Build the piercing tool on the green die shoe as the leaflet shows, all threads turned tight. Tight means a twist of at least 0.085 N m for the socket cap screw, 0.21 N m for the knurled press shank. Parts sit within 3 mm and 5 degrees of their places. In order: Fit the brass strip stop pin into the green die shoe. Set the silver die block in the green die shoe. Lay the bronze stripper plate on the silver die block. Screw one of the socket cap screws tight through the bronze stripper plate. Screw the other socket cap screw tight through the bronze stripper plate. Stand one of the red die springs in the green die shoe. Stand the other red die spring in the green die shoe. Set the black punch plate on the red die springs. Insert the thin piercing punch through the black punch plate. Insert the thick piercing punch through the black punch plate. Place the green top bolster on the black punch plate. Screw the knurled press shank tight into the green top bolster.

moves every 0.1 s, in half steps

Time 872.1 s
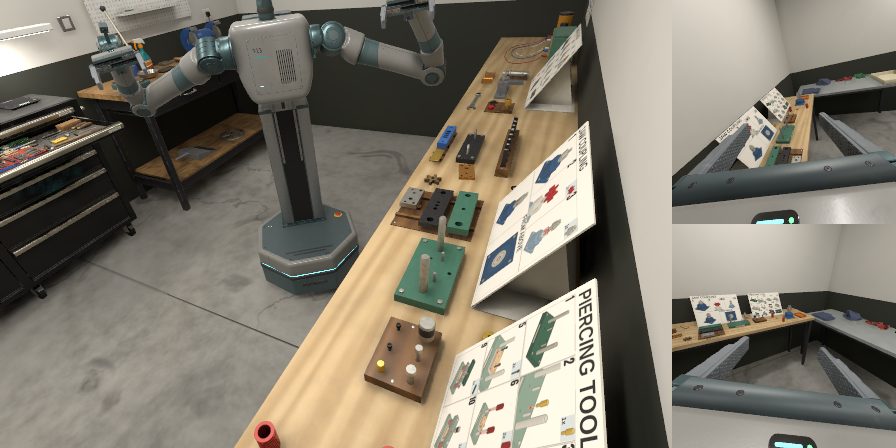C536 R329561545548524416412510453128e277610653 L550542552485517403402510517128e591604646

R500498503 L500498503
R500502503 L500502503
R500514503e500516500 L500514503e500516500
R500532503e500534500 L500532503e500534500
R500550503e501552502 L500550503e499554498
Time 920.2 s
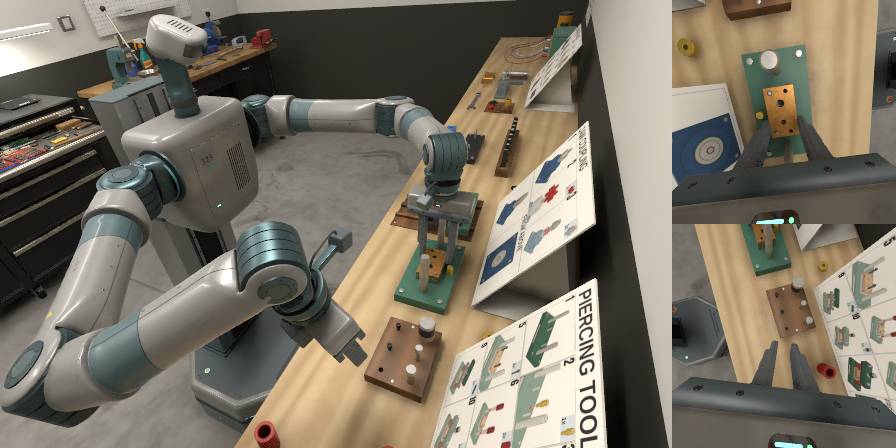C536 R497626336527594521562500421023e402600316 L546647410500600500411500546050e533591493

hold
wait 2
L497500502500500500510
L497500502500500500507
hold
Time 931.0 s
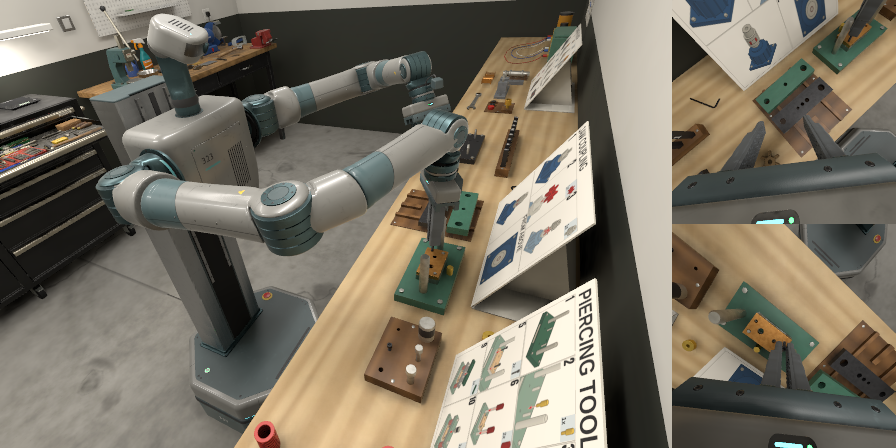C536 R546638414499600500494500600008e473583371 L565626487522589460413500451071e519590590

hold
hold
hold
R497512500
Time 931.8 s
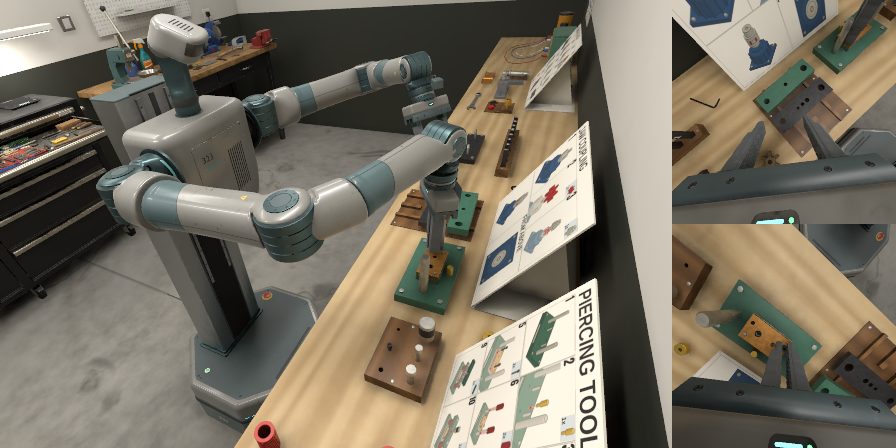C536 R546644414499600500496500600009e473586371 L565626487522589460413500451071e519590590

R497506500499592498500
R496502498500630500500
R496502498500650500500
R497502500500656500500
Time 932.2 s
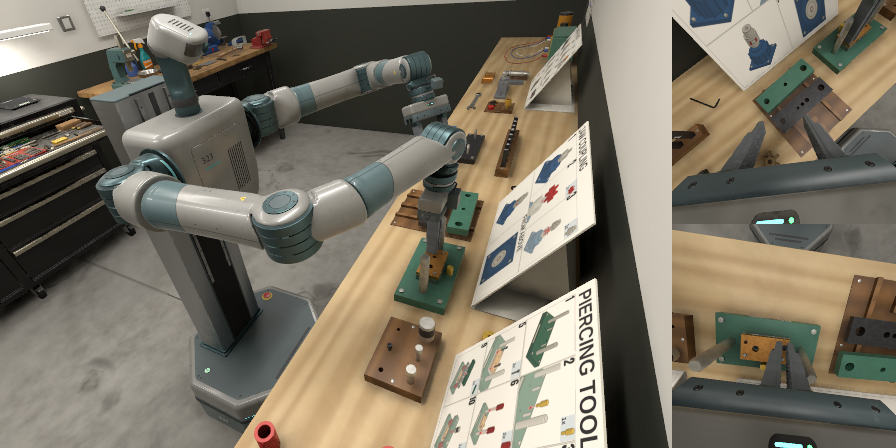C536 R546644414499600500556500583008e473586370 L565626487522589460413500451071e519590590

R497502500498660501500
R497502500498660501500
R497502500497660500500
R497502500499660498500
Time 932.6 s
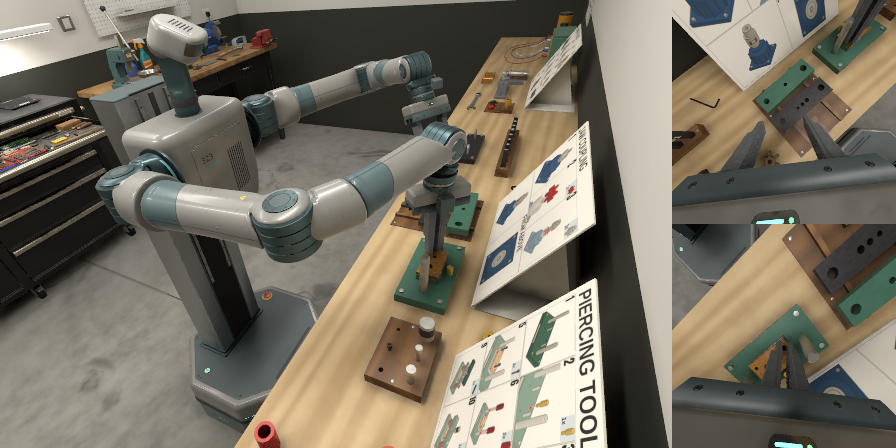C536 R545644414499600500599501515008e473586370 L565626487522589460413500451071e519590590

R498502501499662498500
R498502501499662498500
R498502501499662498500
R500502500499660498500
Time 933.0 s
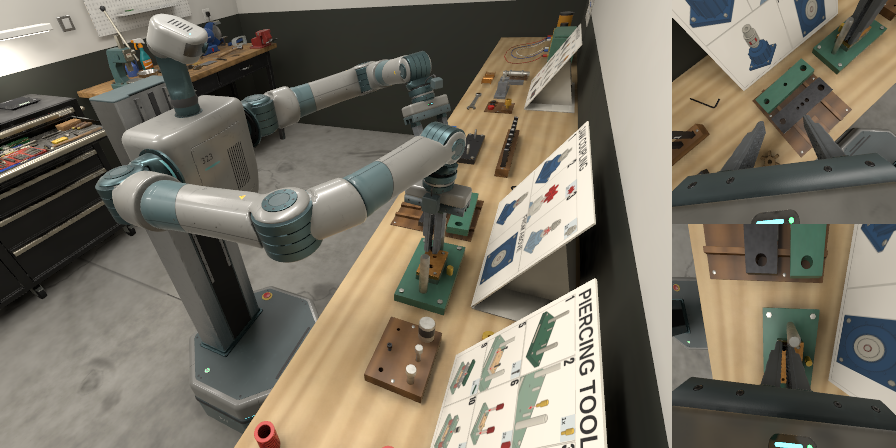C536 R545644414499600500577501437008e473585370 L565626487522589460413500451071e519590590

R500502500499660498500
R500502500499660498500
R500502500499662498500
R502502499499662498500
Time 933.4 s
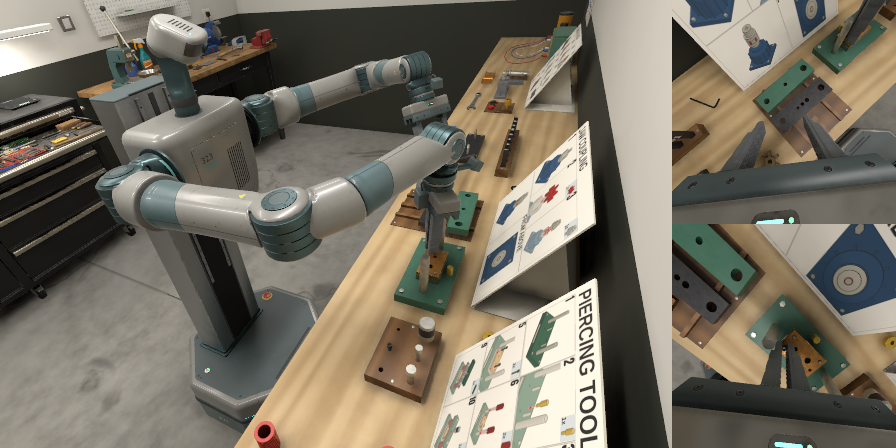C536 R545644414499600500505500400008e473585370 L565626487522589460413500451071e519590590

R502502499499662498500
R502502499497662500500
R500502497497662500500
R500502497497660500500
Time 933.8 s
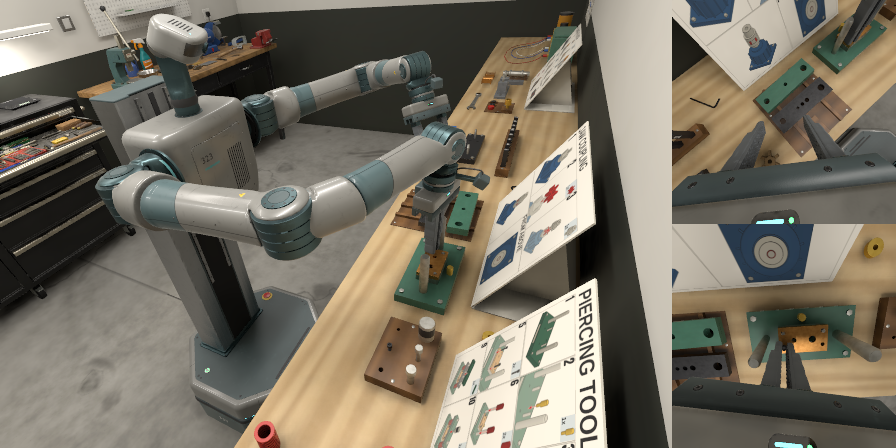C536 R545644414499600500429499429008e473585370 L565626487522589460413500451071e519590590

R500500497497660500500
R500500497497660500500
R500500497497662500500
R499500496497662500500
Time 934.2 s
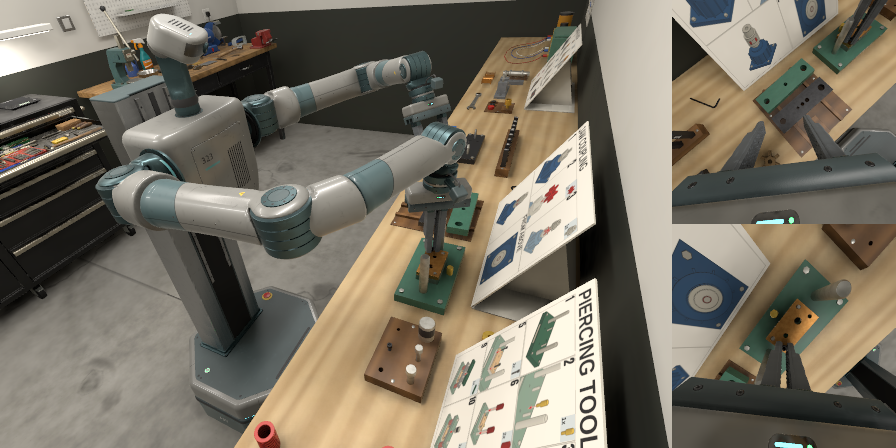C536 R545644414499600501400499505008e473584370 L565626487522589460413500451071e519590590

R499500496497654500500
R499500496497616500500
hold
hold
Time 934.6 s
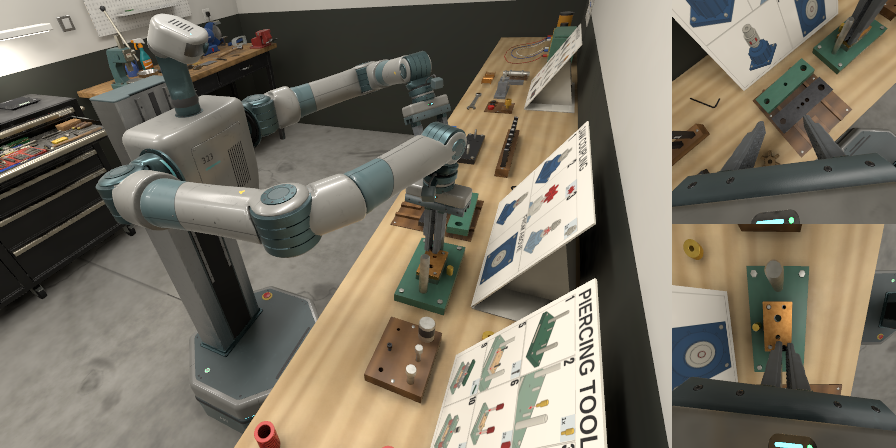C536 R545644414499600500419499559008e473583370 L565626487522589460413500451071e519590590

R498500497
hold
hold
hold
R498500497499500498510
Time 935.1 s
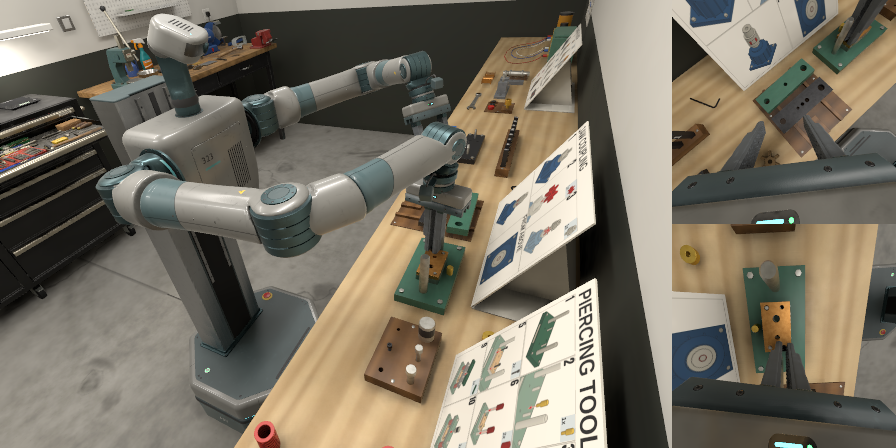C536 R545644414499600500421499562008e473583370 L565626487522589460413500451071e519590590

R498500497499500498507
hold
hold
R497498500500492500500
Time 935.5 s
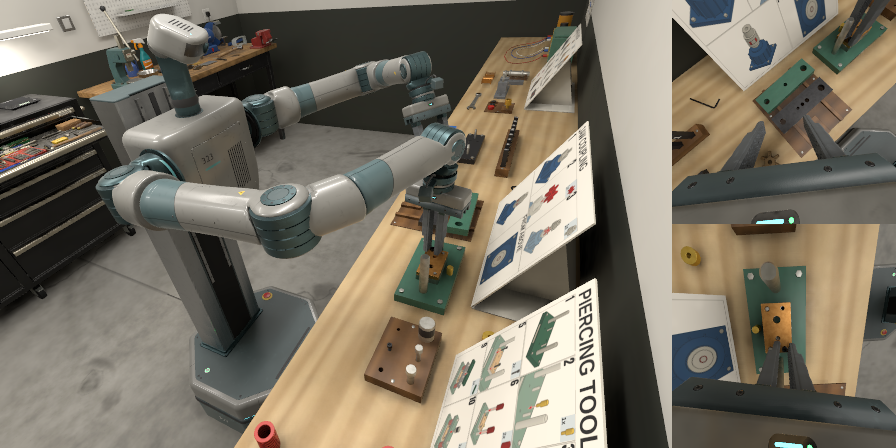C536 R545645414500600500421500562015e473583370 L565626487522589460413500451071e519590590

R497498500500454500500
R497498500501412502500
R497498500501376502500
R497496500500356500500
